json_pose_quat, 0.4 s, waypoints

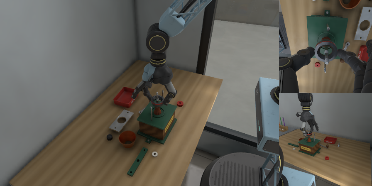R 570 126 187, 0 0 -100, 99 -13 0, 53, tips 0 -38 176, 30 104 172, 0 38 177, -30 102 173. Camera 366 763 767, 32 -70 -63, -93 -37 -6
{"arm": {"position": [0.570, 0.126, 0.187], "rotation": [0.001, 0.750, 0.661, 0.001], "gripper": 0.053, "thumb": [0.000, -0.038, 0.176], "index": [0.030, 0.104, 0.172], "middle": [0.000, 0.038, 0.177], "ring": [-0.030, 0.102, 0.173]}}

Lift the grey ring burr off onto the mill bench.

{"arm": {"position": [0.571, 0.126, 0.245], "rotation": [0.001, 0.750, 0.661, 0.000], "gripper": 0.038, "thumb": [0.000, -0.028, 0.174], "index": [0.030, 0.095, 0.176], "middle": [0.000, 0.023, 0.174], "ring": [-0.030, 0.096, 0.175]}}
